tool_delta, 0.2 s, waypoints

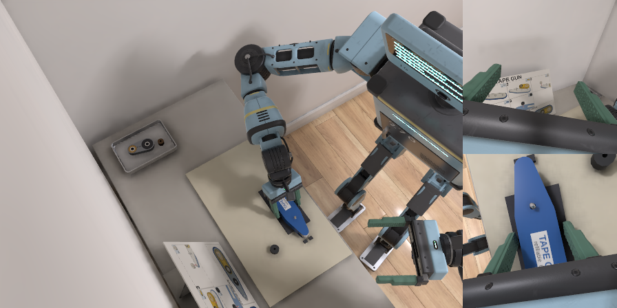R 151 1411 544, 21 91 -35, -85 -1 -52, 68. L 283 964 277, -100 7 1, 2 11 99, 110. Base. Camera 1444, -1 89 46, 100 2 0

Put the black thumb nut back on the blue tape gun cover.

R509501482499500502499 L501500500500500500500 B499500500
